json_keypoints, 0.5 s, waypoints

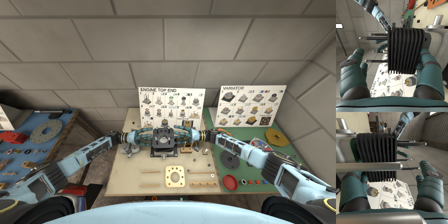R 422 -42 941, 1 100 3, 0 -3 100, 112, tips 19 -66 131, 19 66 131, -19 66 131, -19 -66 131. L 408 91 940, -1 -100 3, 0 -3 -100, 112, tips 19 67 131, 19 -66 131, -19 -66 131, -19 67 131. Base. Head 0 52. Camera 132 0 1526, 62 0 -79, 0 -100 0
{"right": {"points": [420.9, -161.6, 937.4, 421.8, -39.8, 875.1, 421.7, -43.6, 1006.7], "thumb": [18.9, -66.2, 130.9], "index": [18.6, 65.6, 131.2], "middle": [-18.6, 65.5, 131.0], "ring": [-18.6, -66.0, 131.0]}, "left": {"points": [408.5, 210.9, 936.9, 407.7, 89.1, 874.5, 407.9, 92.9, 1006.2], "thumb": [18.5, 66.8, 131.1], "index": [18.6, -65.9, 131.0], "middle": [-18.6, -66.1, 130.9], "ring": [-18.6, 66.8, 131.1]}, "base": [0.0, 0.0, 0.000], "head": [-0.001, 0.901]}

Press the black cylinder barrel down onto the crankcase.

{"right": {"points": [420.8, -156.8, 955.5, 421.6, -34.7, 899.0, 421.7, -39.0, 1020.6], "thumb": [19.4, -59.7, 133.1], "index": [18.6, 65.6, 131.3], "middle": [-18.6, 65.4, 131.2], "ring": [-18.6, -60.9, 133.5]}, "left": {"points": [408.2, 210.1, 955.0, 407.5, 88.1, 898.6, 407.7, 92.3, 1019.7], "thumb": [18.5, 60.2, 133.4], "index": [18.6, -65.4, 131.4], "middle": [-18.6, -65.5, 131.0], "ring": [-18.6, 59.6, 134.1]}, "base": [0.1, 0.0, 0.000]}
